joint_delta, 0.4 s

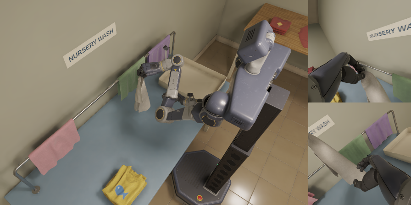R joints 31 -28 -59 97 -94 -24 154, 436 42 1062, 69 65 -33, 68 -73 0, 34, tips 15 23 124, 23 73 125, 6 71 125, -10 40 66, -21 39 59. L joints 2 53 -48 97 -33 -115 79, 569 129 1294, 55 18 -81, -45 -76 -47, 0, tips 15 -35 125, 24 -49 125, 8 -49 126, -10 -43 56, -22 -42 51. Torso joints 780. Base. Camera -19 852 2218, 34 -51 -79, -81 -58 3

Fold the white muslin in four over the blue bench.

R745499173371436302547502t500498500i501499500m500501500r500501500l500500500 L500500500501500499500500t502477492i497509496m497511494r500500500l500500500 B500500500
